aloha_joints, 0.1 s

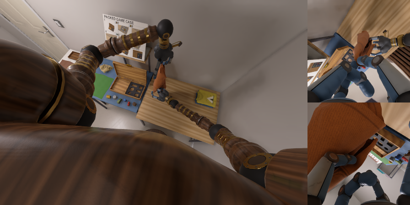R joints 40 28 -112 68 35 8 -94, 596 163 247, 49 79 -38, -85 53 0, 44, tips 0 -22 176, 140 0 161, 0 42 179, 26 0 113. L joints 43 63 -84 114 58 -102 147, 651 130 611, 17 0 -98, -14 -99 -3, 1, tips 0 7 177, -26 0 114, 2 -13 179, -140 0 160. Torso joints 793. Base. Head 18 69. Camera 91 18 1231, 34 11 -93, 31 -95 0
[0.746, 1.107, -1.464, 1.997, 1.009, -1.775, 2.560, 0.00, 0.000, 0.007, 0.177, -0.026, 0.000, 0.114, 0.002, -0.013, 0.179, -0.140, 0.000, 0.160, 0.698, 0.495, -1.955, 1.189, 0.603, 0.133, -1.639, 0.23, 0.000, -0.022, 0.176, 0.140, 0.000, 0.161, 0.000, 0.042, 0.179, 0.026, 0.000, 0.113, 0.793, 0.000, 0.000, 0.000, 0.319, 1.197]

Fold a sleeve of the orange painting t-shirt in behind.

[0.745, 1.107, -1.464, 1.996, 1.009, -1.775, 2.560, 0.00, 0.000, 0.003, 0.175, -0.026, 0.000, 0.114, 0.000, -0.005, 0.175, -0.140, 0.000, 0.160, 0.791, 0.380, -1.896, 1.217, 0.555, 0.064, -1.722, 0.23, 0.000, -0.022, 0.177, 0.140, 0.000, 0.161, 0.000, 0.042, 0.179, 0.026, 0.000, 0.114, 0.793, 0.000, 0.000, 0.000, 0.319, 1.197]
